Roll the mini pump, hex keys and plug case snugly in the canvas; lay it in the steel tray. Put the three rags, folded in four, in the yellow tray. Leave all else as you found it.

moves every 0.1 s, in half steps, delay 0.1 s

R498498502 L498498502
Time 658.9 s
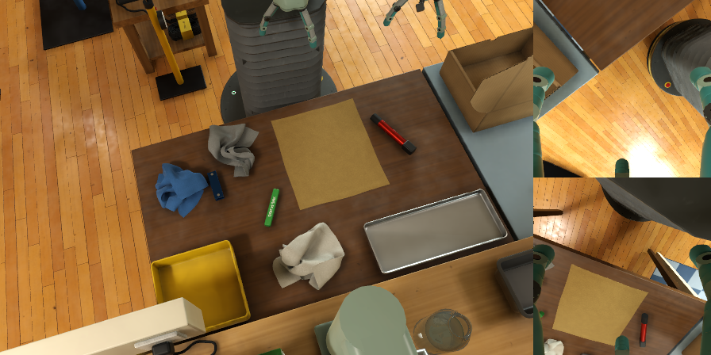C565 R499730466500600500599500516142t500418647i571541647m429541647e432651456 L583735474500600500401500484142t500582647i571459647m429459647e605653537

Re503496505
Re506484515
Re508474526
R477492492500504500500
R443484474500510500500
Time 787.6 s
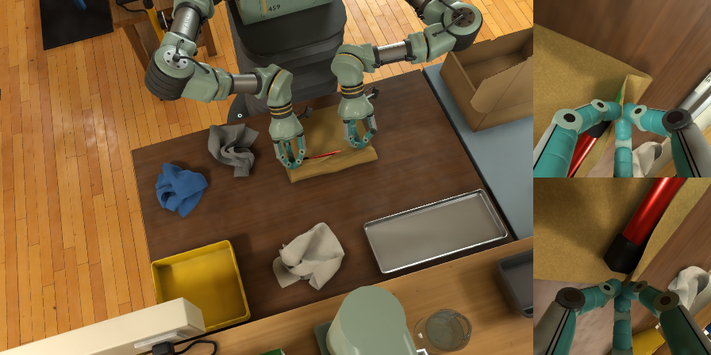C565 R496779388516582445522443421000t500492647i503505648m494504649e430693404 L543780402515582445595471484000t500507644i508496644m493498643e601720450

L497492518
L498494514
hold
hold
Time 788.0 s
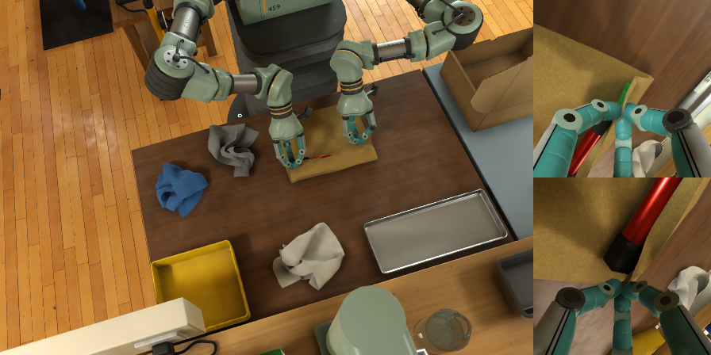C565 R496779388516582445522443421000t500492647i503505648m494504649e430693404 L543779405516582445594471484000t500507644i508496644m493498643e601719450

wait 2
R497496506 L499496508
R497496508 L498496512
R496496510 L497494516
R496496510e494510497 L497494516
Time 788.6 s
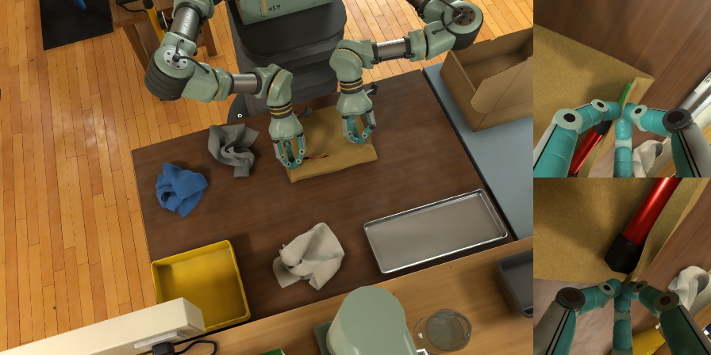C565 R496779389516582445522443421000t500492647i503505648m494504649e430693404 L542779405515582445594471484000t500507644i508496644m493498643e601719450

R496494510e492518499 L497494516
R496496510e487522496 L497496516
R496498512e492520499 L495498517
R496498512 L495500517
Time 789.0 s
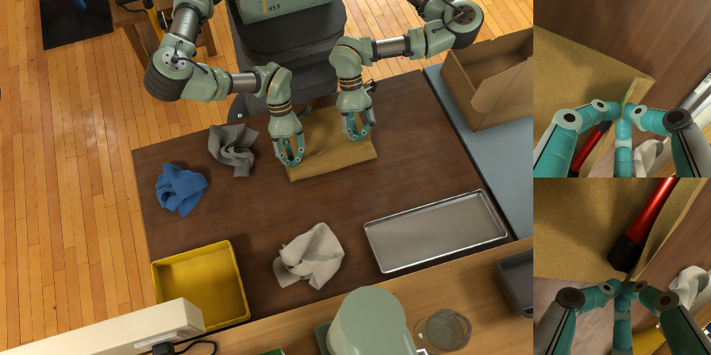C565 R496779390516582445523443421000t500492647i503505648m494504649e429694403 L542778408516582445594471484000t500507644i508496644m493498643e601718450

R496502512 L495504517
R496502512 L495504517
R496502512 L495504517
R496502512 L495504517
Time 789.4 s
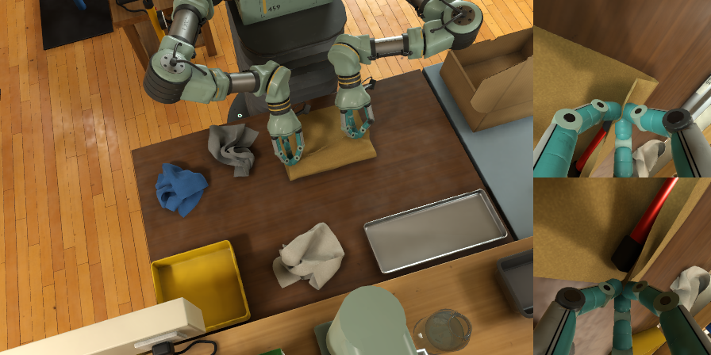C565 R495779391516582445523443421000t500492647i503505648m494504649e429696403 L542779410515582445595471484000t500507644i508496644m493498643e601718450

L498504514
R499500506
hold
L499498504
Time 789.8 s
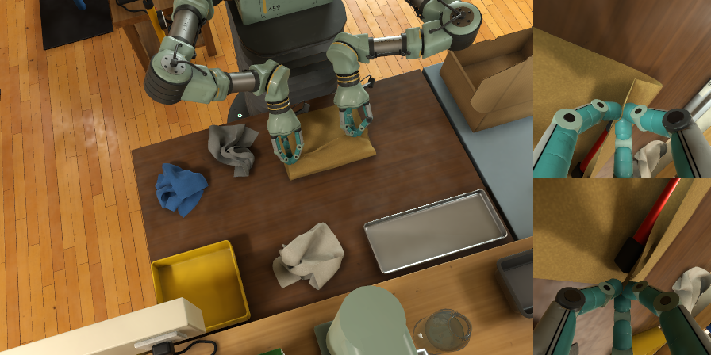C565 R495780392516582445522443421000t500492647i503505648m494504649e429696403 L541780412516582445594471484000t500507644i508496644m493498643e600719450

hold
hold
hold
hold
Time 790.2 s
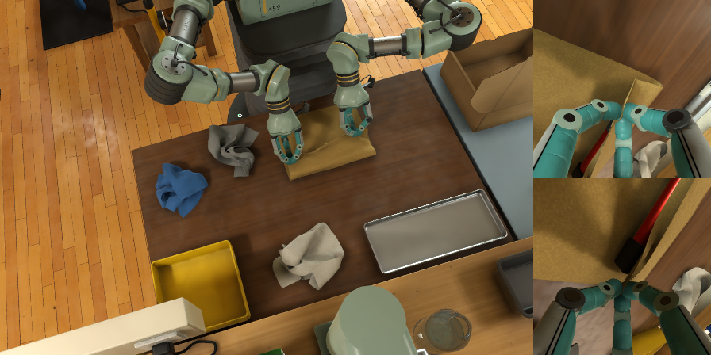C565 R495780392516582445522443421000t500492647i503505648m494504649e429696403 L541780412516582445594471484000t500507644i508496644m493498643e600719450

Rt500524485i473481475m530482474
R499496504t500516490i482486483m522487482
Rt500501496i499496494m503498493
R497494504t500490500i512504499m490505498
R497494504t500488500i515505500m489506498
R497494504t500488501i515506501m489507500
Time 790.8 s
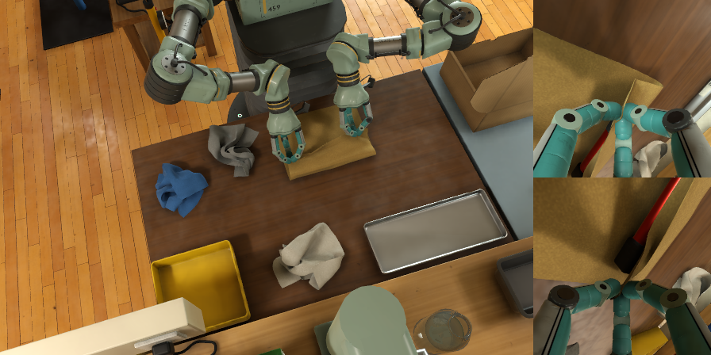C565 R495780393516582445522443421007t500487646i508506645m490505646e429696403 L541780412516582445594471484000t500507644i508496644m493498643e600719450

R499494506t500495501i507503501m494504501
Ri502501501m498501501
R499494504t500501501i499500501
Rt500501500
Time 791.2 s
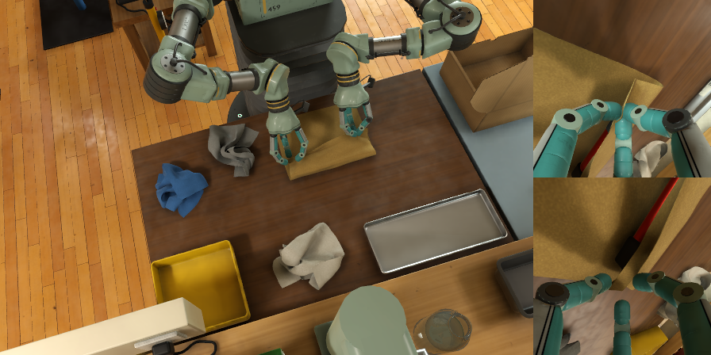C565 R494779393516582445522443421026t500479647i519510647m482511647e429696403 L541780412516582445594471484000t500507644i508496644m493498643e600719450

R500496502
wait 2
R502500502
R504502503 L500498502
R506504501 L500500502
R506504501
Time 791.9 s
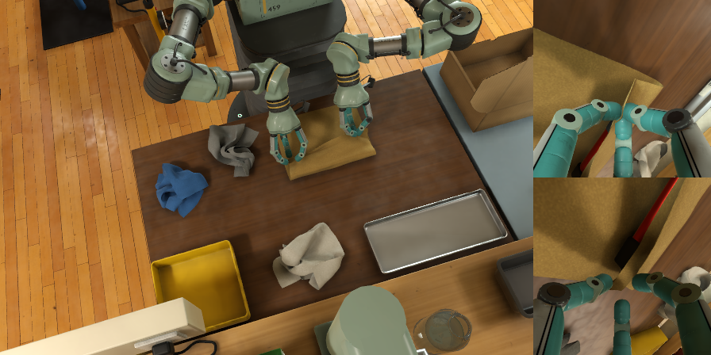C565 R495779393516582445522443421024t500480647i518510647m482510647e429696403 L541780412516582445594471484000t500507644i508496644m493498643e600719450

R505502505 L500502502
R502500511 L500502502
R501500516 L500502502
R501500518 L500502502
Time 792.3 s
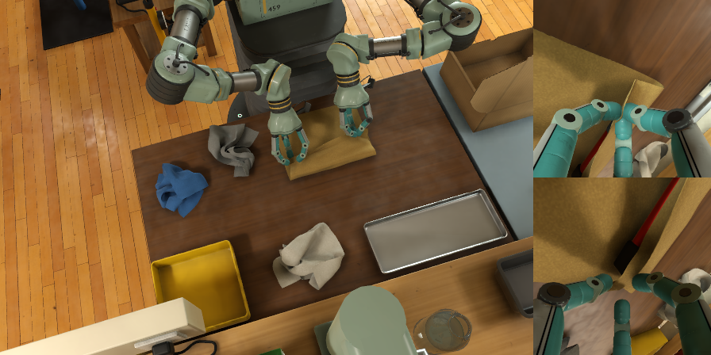C565 R495780393516582445522443421024t500480647i518510647m482510647e430696403 L541781412516582445594471484000t500507644i508496644m493498643e600719450

R501500518 L500504502
R499498518
R499500518 L500504502
R497502518
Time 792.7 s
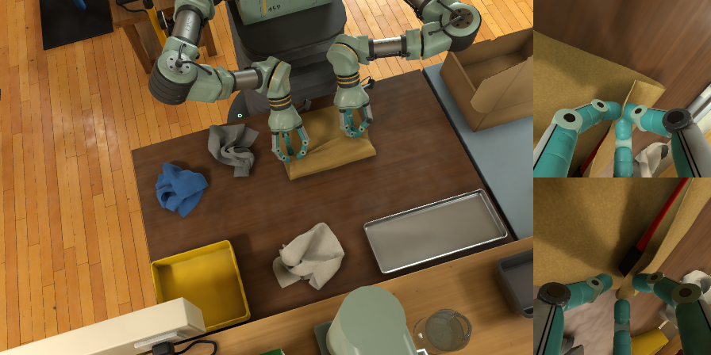C565 R496780396516582445523443421025t500480647i518511647m482510647e432696403 L541781412516582445594471484000t500507644i508496644m493498643e600720450

R497502516 L500504500
R497504516e499518496
R498502514e498526498 L500504500
R497504516e493528495 L498502500
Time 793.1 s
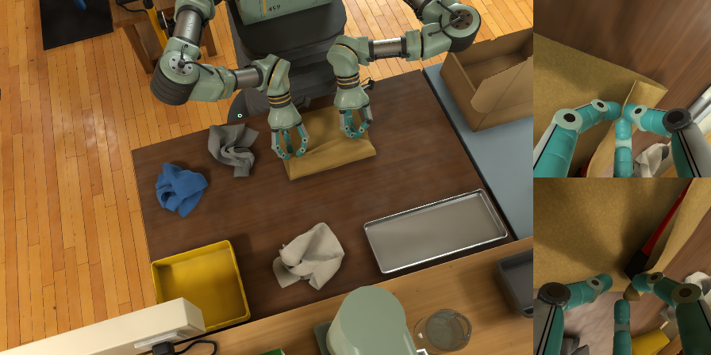C565 R495781398516582445522443421025t500480647i518511647m482510647e432697403 L541782412516582445594471484000t500507644i508496644m493498643e601721450

R497504516e498526498 L498504500
R497502516e500518498 L500502498
R495502515 L500504498
R495502515 L502502498
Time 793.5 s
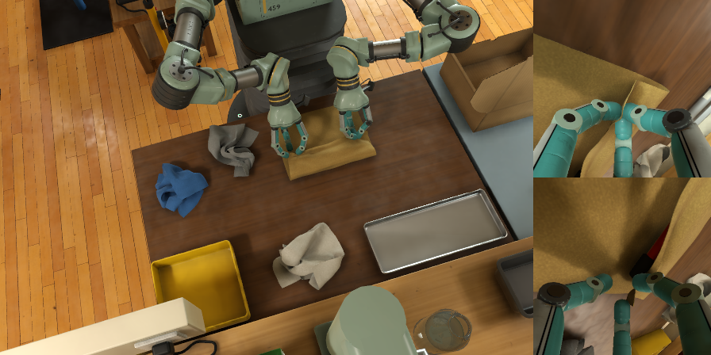C565 R495782400516582445522443421025t500480647i518511647m482510647e432701402 L541783411516582445594471484000t500507644i508496644m493498643e600722450

L500502498
R499500508 L500500500
hold
hold
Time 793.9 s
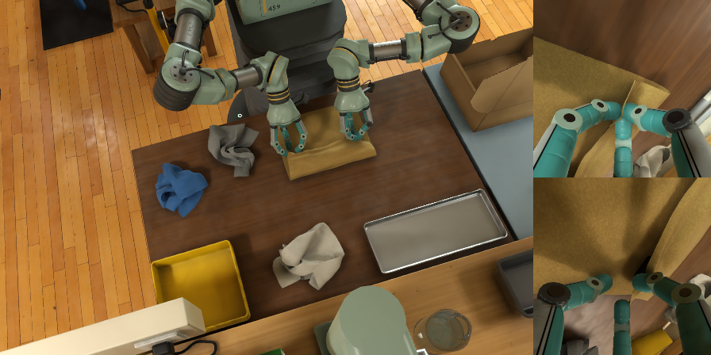C565 R495782402516582445522443421025t500480647i518511647m482510647e432701402 L542784411516582445595471484000t500507644i508496644m493498643e601722450

hold
L499496504t500496498i492505496m506501497
Lt500501500i498501499m500498500
L499494504t500507502i505497502m494495503
L497494504t500509502i507496502m492494503
L497494504t500508502i507496502m492494503
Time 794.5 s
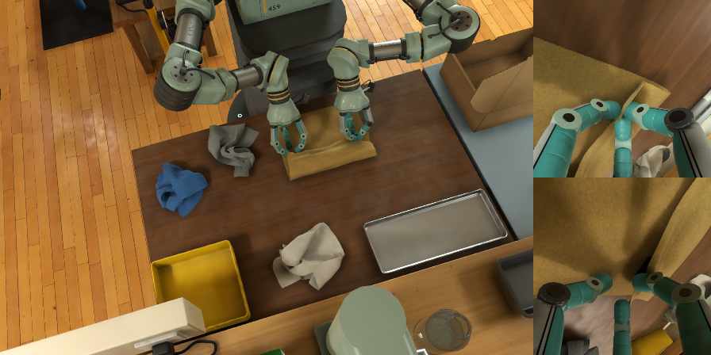C565 R495783402516582445522443421025t500480647i518511647m482510647e433701402 L542784411516582445594471484006t500511645i510495645m491495644e601722450

L497494504t500504501m496497502
L497494504i502499501
L499494504
L499494504
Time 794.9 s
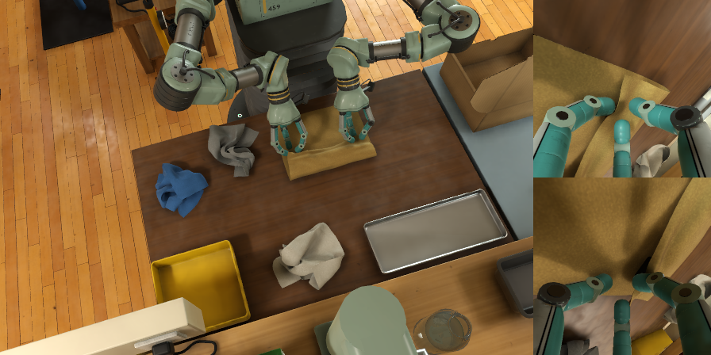C565 R495783402516582445522443421025t500480647i518511647m482510647e433701402 L541783411516582445594471484019t500517647i515491647m485491647e601722450

L499496504
hold
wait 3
R499492504t500496500i503501500m497502500 L497494508t500504500i503498500m497498500
R501488506t500494500i505502500m495503500 L494490513t500509500i507496500m492496500
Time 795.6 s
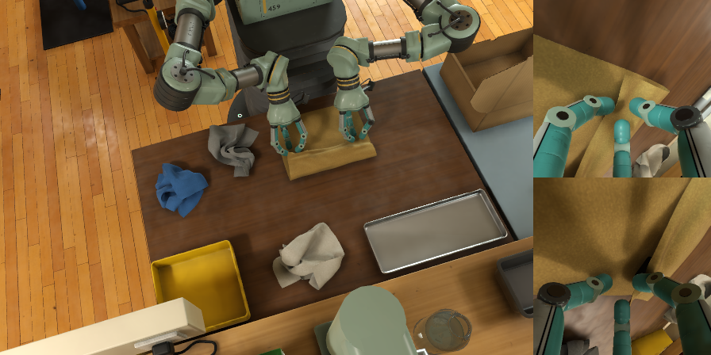C565 R495783402516582445522443421025t500480647i518511647m482510647e433701402 L541783411516582445594471484019t500517647i515491647m485491647e601721450

R503484507 L491486517
R503484509 L491486519
R503482509 L491486519
R503484507502500502500 L491488519502500500500
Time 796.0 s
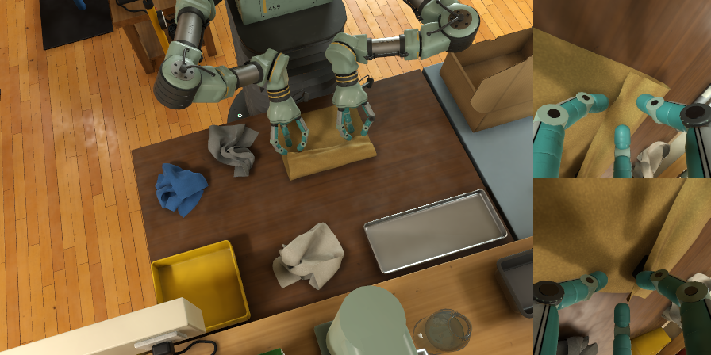C565 R495781402516582445523443421035t500474647i522513647m478513647e433700402 L540781413515582445595471484035t500526647i522487647m478488647e600720449

R507484505513500504500 L492488513512500504500e498490500
R512488502525500508500 L493488505525500506500e509490506
R514490500535500510500 L494486499537500510500
R516492501541500511500 L493486495540500513500
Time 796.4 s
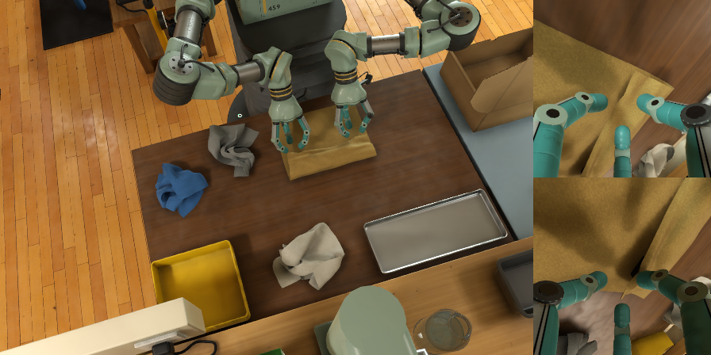C565 R496779403513586451524449417036t500474647i522513647m477513647e433697403 L539780415514586451595474482036t500526647i522487647m477487647e599718449

R516492501543500511500 L493488495542500513500
R518490501545500512500 L493488495542500513500
R518490501545500512500 L493488495544500514500
R518492501545500512500 L493488493544500514500
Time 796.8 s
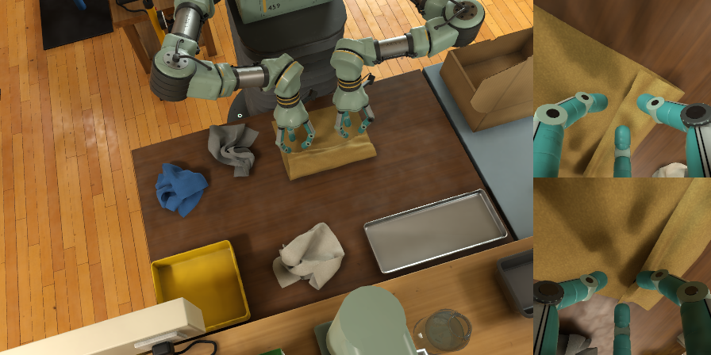C565 R498779403507596472526471408036t500474647i522513647m477513647e432694403 L538779415508596472596485478036t500526647i522487647m477487647e600715449

R518492501545500512500 L493488493544500514500
R518492501543500511500 L493488493540500513500
R514494500531500507500 L494490497531500511500
hold
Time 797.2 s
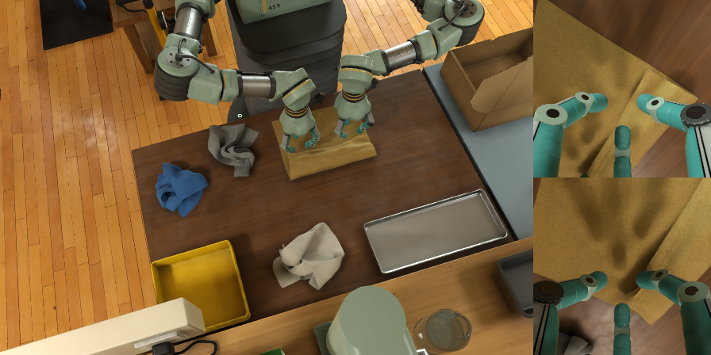C565 R501778404501600495527495404036t500474647i522513647m477513647e434693403 L537778414502600495597497476036t500526647i522487647m477487647e599713448

hold
L498496502
hold
hold
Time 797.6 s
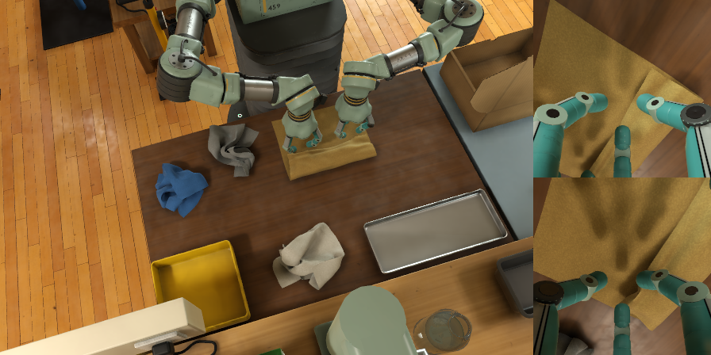C565 R502778404500600500527500404036t500474647i522513647m477513647e435694403 L537777414499600500597500476036t500526647i522487647m477487647e598712448

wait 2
R500500500 L499506504
R502502498 L497512508
R505506495 L496518510
R505508495 L496518510
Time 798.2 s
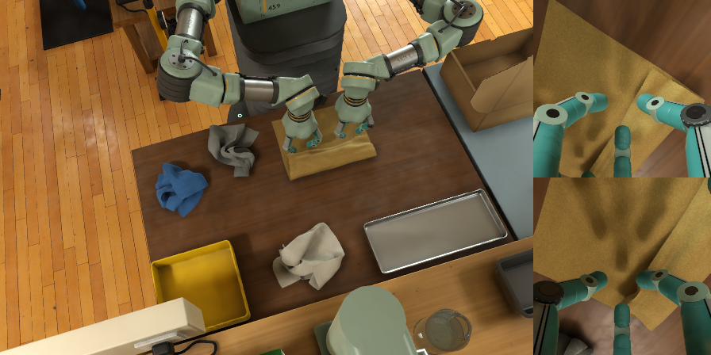C565 R502778404500600500527500404036t500474647i522513647m477513647e436694403 L537778414500600500597500476036t500526647i522487647m477487647e598713448

R503510496 L499518508
R502512498 L499518506
R500512500 L499518504
R500514502 L500516502
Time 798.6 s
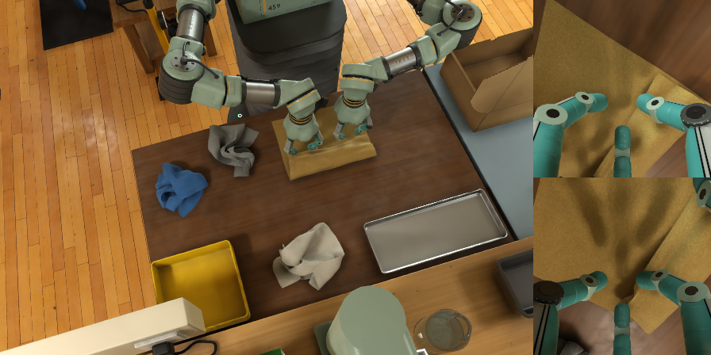C565 R502780403500600500527500404036t500474647i522513647m477513647e436696402 L536781415500600500597500476036t500526647i522487647m477487647e598715448

R500514502 L500516502
R500514502 L500514502
R500512502 L500510498
R500510500 L501506496
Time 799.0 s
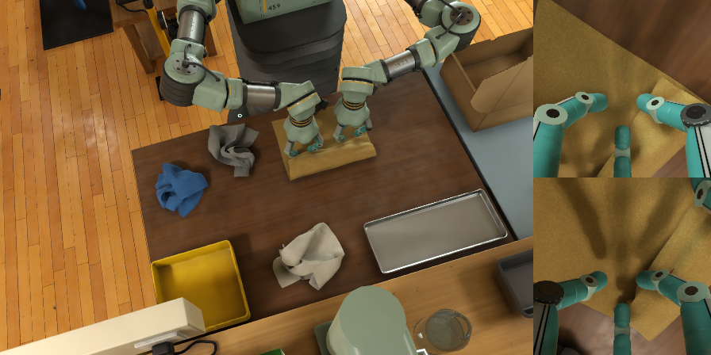C565 R502782403500600500527500404036t500474647i522513647m477513647e437697402 L536784415499600500597501476036t500526647i522487647m477487647e598718448

R500508500 L501502492
R500508500 L501498492
R500508500 L504498490
R500506500 L504498490
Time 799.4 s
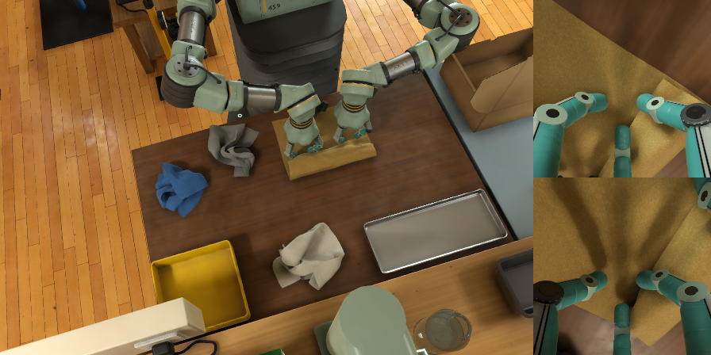C565 R503784402500600500527500404036t500474647i522513647m477513647e437699402 L537785414499600500597501476036t500526647i522487647m477488647e598718448

R500504498 L504498490i500500499
R501500496 L504498490
R501498494 L504498490
R501498494 L502498490m500499500
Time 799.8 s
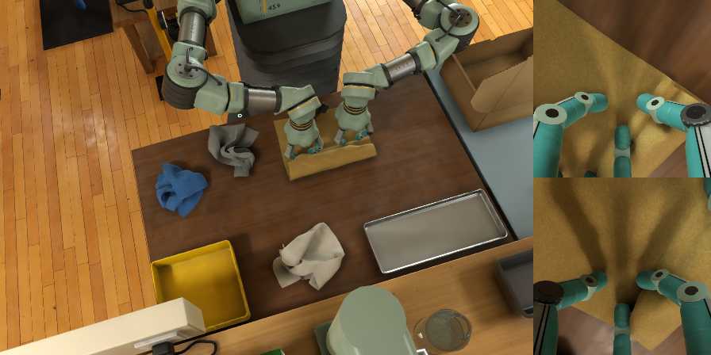C565 R503785402500600500527500404036t500474647i522513647m477513647e437700402 L537785412499600500597501475035t500526647i522487646m478487647e598719448

hold
L501498496
hold
Lm499500500
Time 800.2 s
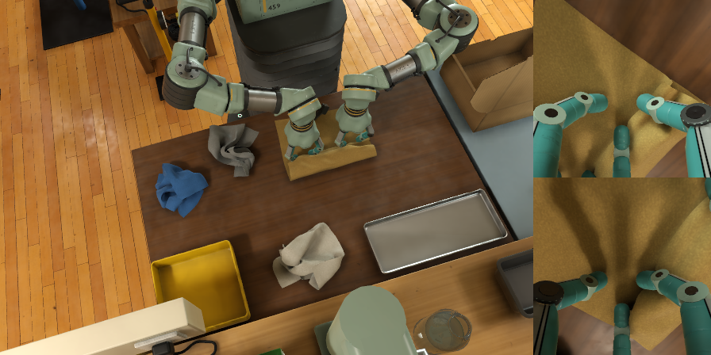C565 R503785401500600500527500404036t500474647i522513647m477513647e437700402 L537785411499600500597500476035t500526647i522487646m478487647e597719448

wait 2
R499494504t500497500i503502500m498502500 L499494504t500503500i503498501m497499500
R499490506m497502500 L499490506t500504500
R499486506m497502500 L499484506m497499500
R499484508 L497482508t500501500i501499500
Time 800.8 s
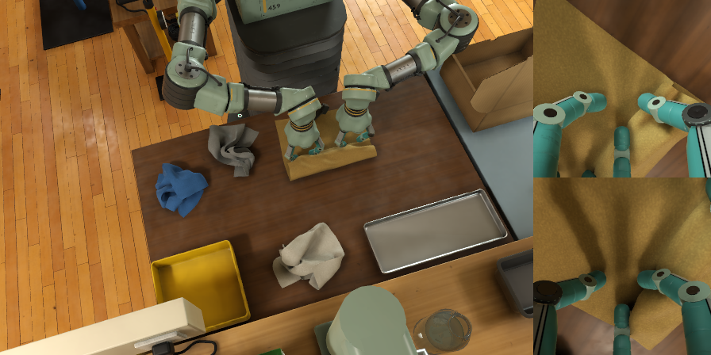C565 R503785401500600500527500404040t500472647i524514647m476514647e437700402 L538785411499600500597500476040t500528647i524486647m476486647e598718448

R497484508m500501500 L497482508
R496484510500496500500m501500500 L496484510500498500500
R493482515500484500500 L497482516500484500500
R490480523500470500500 L496482524500470500500
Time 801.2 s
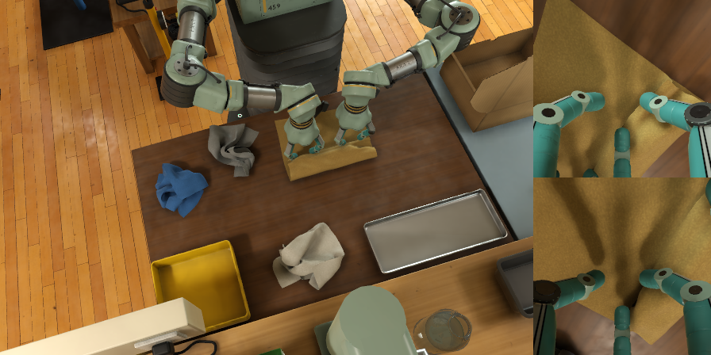C565 R503783402500600500528500404042t500471647i525514647m475515647e437698402 L537783412500600500597500476042t500529647i525485647m475486647e598717448

R487480528500460500500 L495480532500460500500e506480503
R486480532500454500500 L494480536500454500500e505478505
R484480534500452500500 L494480537500452500500e507476505
R484480534500452500500 L494478537500452500500e505470505
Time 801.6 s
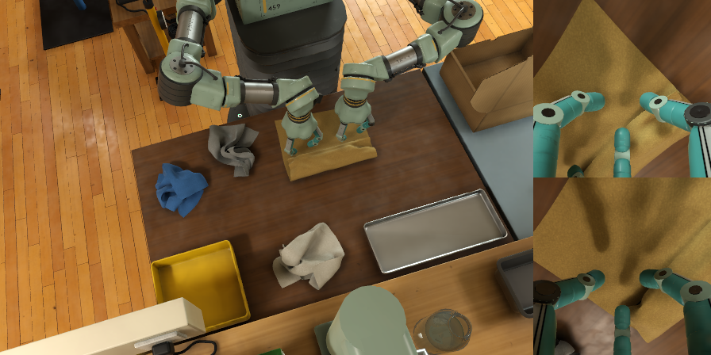C565 R501781406500600500544500410042t500471647i525514647m475515647e435697402 L537780416500600500600500493042t500529647i525485647m475486647e599713448

R484480534500452500500 L494480537500452500500e505472505
R486482536500452500500 L494482537500452500500
R484486538500452500500 L493486541502450500500
R483492542500450500500 L493492543500450500500
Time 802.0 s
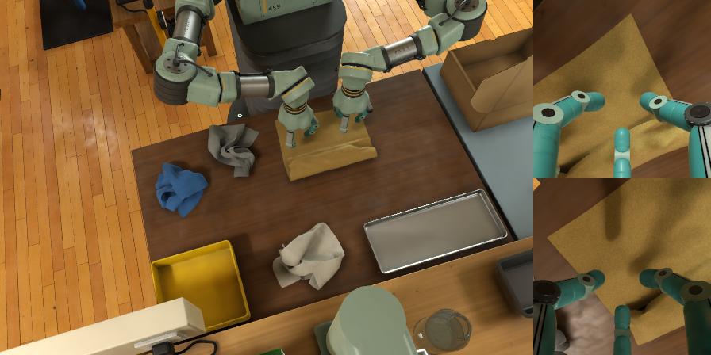C565 R499778410500600500566500425042t500471647i525514647m475515647e432697403 L536778421500600499598500519042t500529647i525485647m475486647e600708449

R482498546500450500500 L492496547500450500500
R482500548500450502500 L490500547500452500500
R482500548500452502500e492518497 L490500549502452500500
R482500548500452500500 L490500547500452500500
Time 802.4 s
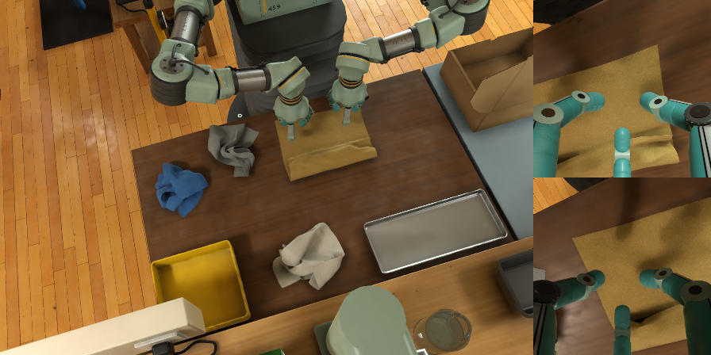C565 R496777417500600500583500445042t500471647i525514647m475515647e431697403 L535777428500600499590500544042t500529647i525485647m475486647e600704450

R480502547500452500500 L492500549500452500500
R480502545500454500500 L492500545500454500500
R486500534500466500500 L494500536500466500500
hold
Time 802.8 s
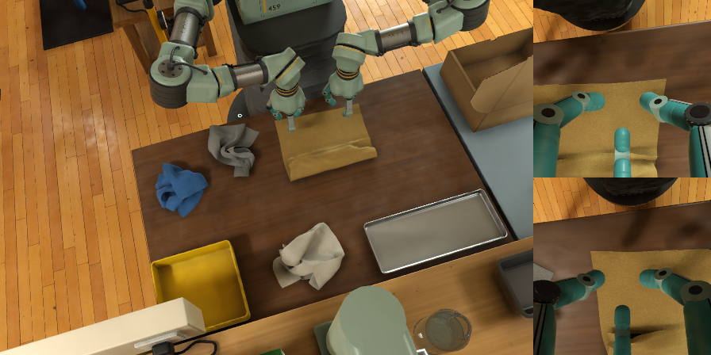C565 R493778424500600500595500468042t500471647i525514647m475515647e430700402 L534777435500600499576500565042t500529647i525485647m475486647e600701450

hold
L499498504502496500500
hold
hold
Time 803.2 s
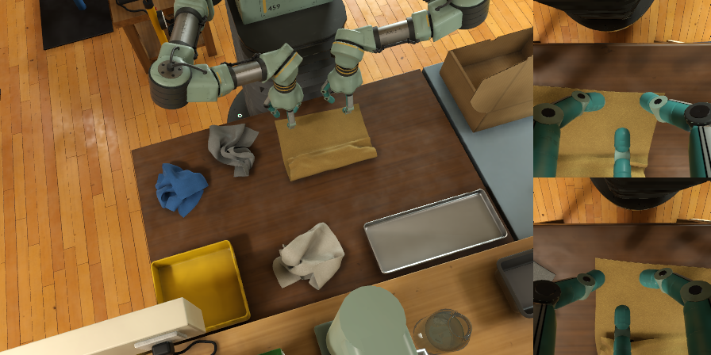C565 R493778426500600500597500476042t500471647i525514647m475515647e429700402 L533778437500600500570500572042t500529647i525485647m475486647e599700450

hold
R501508504500504500500 L502508500500502500500
R505516507500508500500 L504516499498504500500
R509524508500510500500 L509524497
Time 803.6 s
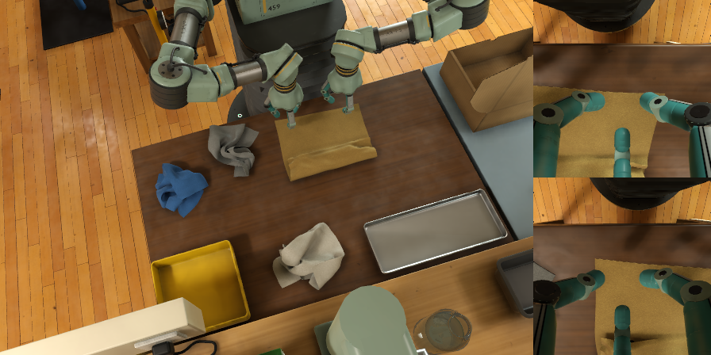C565 R493778426500600500597500475042t500471647i525514647m475515647e429700402 L533778437500600500570500572042t500529647i525485647m475486647e599700450

R511526508500512500500 L511528496500506500500
R511528508500514500500 L511528496
R509526510500514500500 L509526495500506500500
R507522507 L506522499
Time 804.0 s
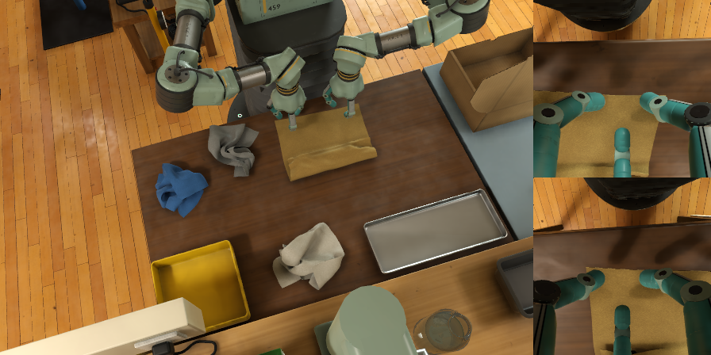C565 R494783427500600500595500469042t500471647i525514647m475515647e432703402 L535782436500600500572500570042t500529647i525485647m475486647e601704450

R503518505 L502516500
R500512502 L500512502
R500510502 L500510502
hold
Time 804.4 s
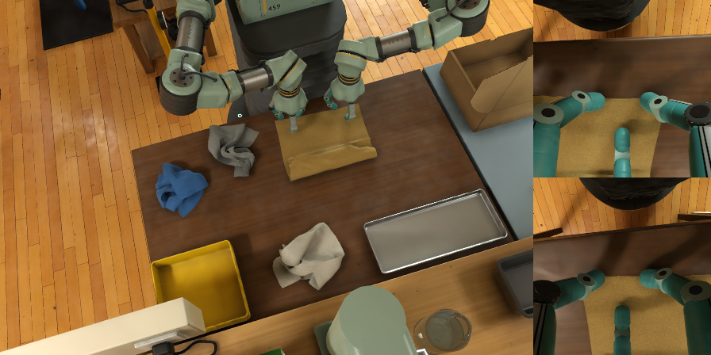C565 R495785428500600500594500466042t500471647i525514647m475515647e434705401 L535785436500600500573500569042t500529647i525485647m475486647e601707450

hold
hold
R498504498t500504500i496498500m504498500 L500504498t500496500i497502500m504501500
R499504496t500505500m504497500 L501504496t500495500i496502500m504502500
R499504494t500505500i496498500m504497500 L501504494t500495500m504502500
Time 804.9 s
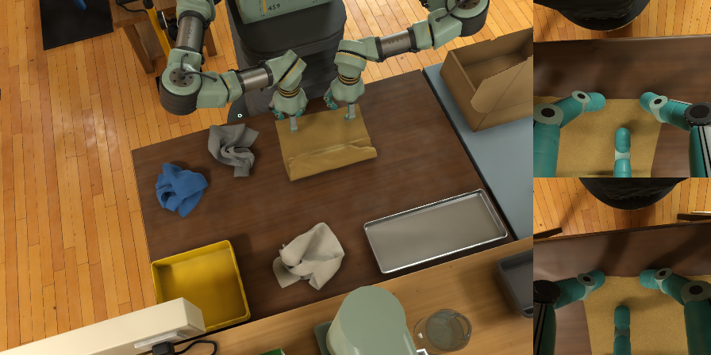C565 R495786428500600500594500466040t500472647i525514647m476514647e434706401 L535785436500600500573500569041t500529647i524486646m475486646e601707450

R499504494t500505500i495497500m504497500 L503504494t500495500i496503500m504502500
R499504492t500505500m504498500 L503504494t500495500i496503500m504502500
R499504492t500505500i499500500m504498500 L503504492t500495500m504502500
R497506491t500505500m504498500 L503504492t500495500i499500500m504502500
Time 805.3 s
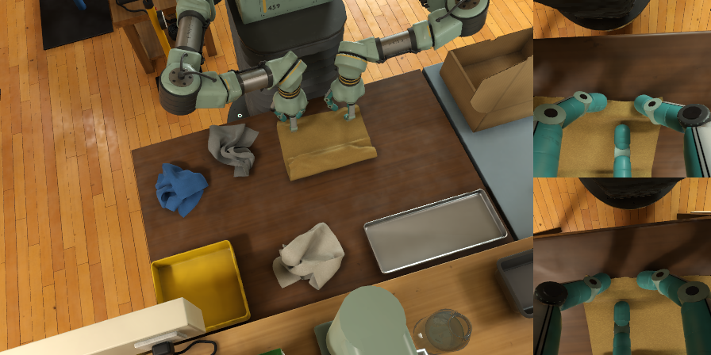C565 R495785427500600500594500466030t500479647i522513647m481511647e433706401 L535785435499600500573500569032t500522647i523487647m480489646e601707450

R497506491t500505500m504498500 L506504491t500495500m504502500e500512500
R497504491t500504500m504498500 L505504493t500495500m504502500e500514500
R499504492t500504500i499500500m504498500 L503504492t500495500m504502500
R499504492t500504500m504498500 L503504492t500495500i499500500m504502500
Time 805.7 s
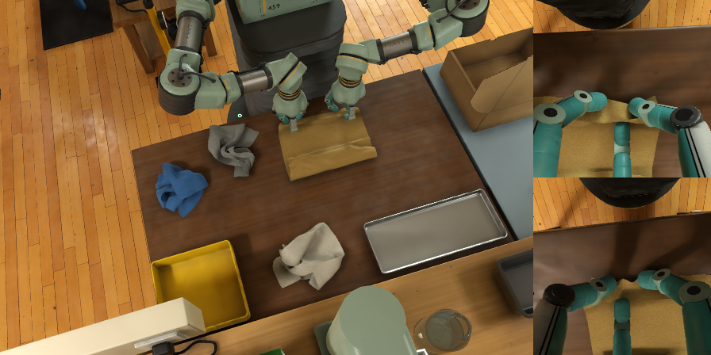C565 R496786426501600500594500466023t500485646i524514647m485509646e433706401 L536785434499600500573500569025t500516647i524487647m484491646e602708451

R499504492t500504500i499500500m504498500 L503504492t500495500m504502500
R499504492t500504500m504498500 L503504492t500495500m503502500
R499504492t500504500m504498500 L503504492t500495500i499499500m503502500
R499504492t500504500m504498500 L503504492t500495500m503502500
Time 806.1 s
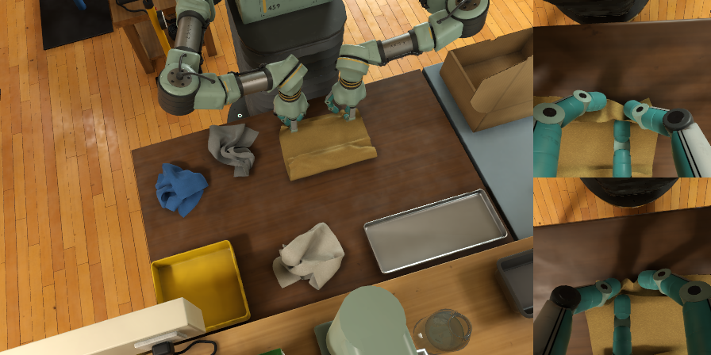C565 R496786424501600500594500466017t500490646i524514647m490506646e432706401 L536785433499600500573500569018t500510646i525487647m489493646e602709451

Rt500504500i499500500m504498500 L503504492t500495500m503502500
R499504494t500504500m504497500 Lt500495500m503502500
Rt500504498i494496498m506496497 Lt500496500m504503500
Rt500513492i483489492m517489488 Lt500495497i495503498m505504497
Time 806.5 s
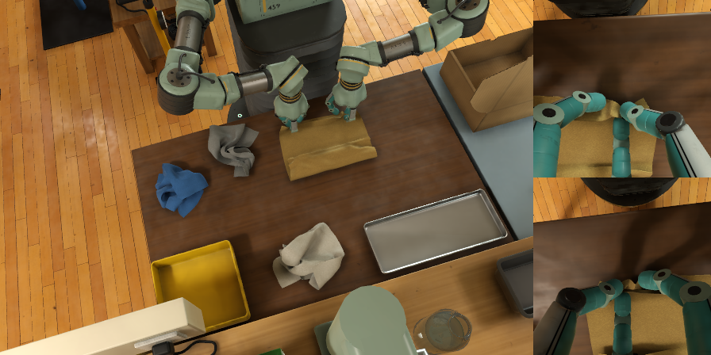C565 R496785423500600500594500466014t500492647i523514647m492506647e432706401 L536785432500600500573500569014t500506647i524486647m491493647e602709451

R498506498t500521486i474484485m526484479 Lt500486492i484510493m516511490
Rt500523485i477486485m528483477 Lt500478485i475515486m525516480
Rt500522486i487493492m527482478 Lt500476484i476514486m528518478
Li485508491
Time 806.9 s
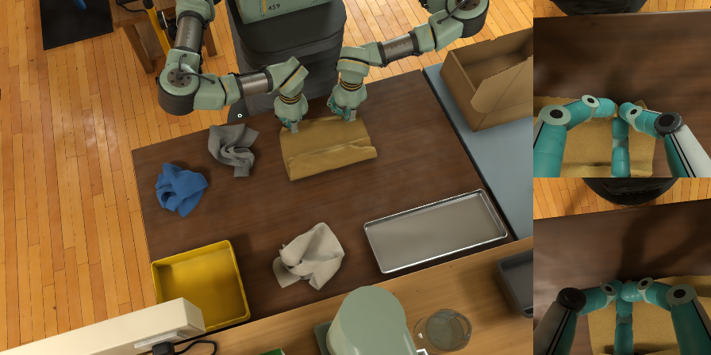C565 R496786423500600500594500466000t500494646i506503638m493507646e432706401 L537785431500600500573500569003t500504647i511494641m492492646e602709450

hold
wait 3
R496496499500496500500 L495496505500498500500
R494488499500492500500 L493488507500496500500
R492482497500488500500 L488482508
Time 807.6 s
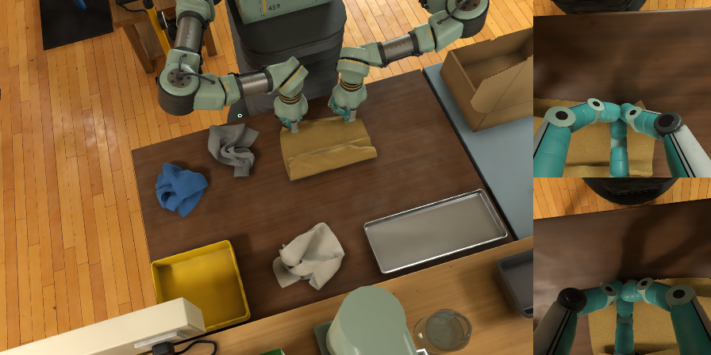C565 R496786423500600500594500466000t500494646i506503639m494507646e432706401 L537786431500600500573500569001t500504646i509495640m493491646e601709450

R490474496500488500500 L487474508500494500500
R490472498500486500500 L484472510
R490472498500488500500 L485470508500494500500
R495472495500490500500 L489470504
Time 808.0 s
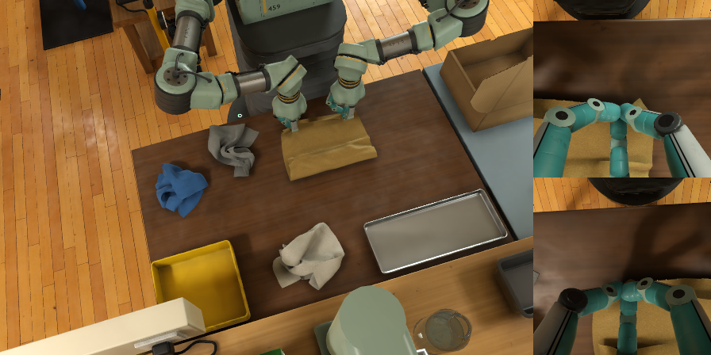C565 R495783422500600500596500472000t500495645i506503639m498510645e431704402 L535783432500600500571500571001t500504646i509495640m493491646e600706450

R497470491t500521487 L494470497
R500468488i489495493 L497470493
R500468488 L497470491
R500468488t500521486i488495493m521479480 L497468491
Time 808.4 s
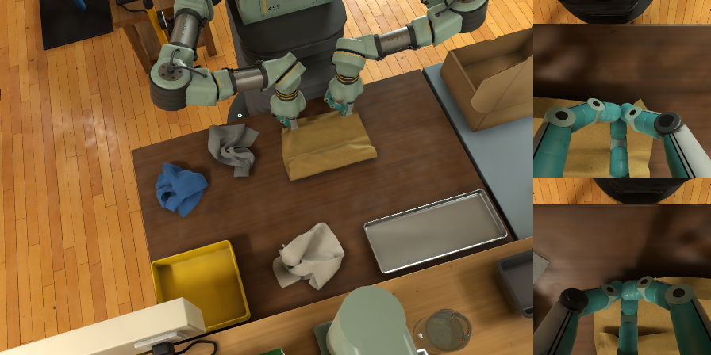C565 R494779421500600500597500476000t500496646i507502639m500510645e429701402 L534779432500600500569500572001t500504646i509495640m493491646e599702449

R500468488 L499468492
R500470490i486496493m519480481 L500468490
R500470490t500500501i507508507m495494502 L500470490
Ri505507507 L499478494
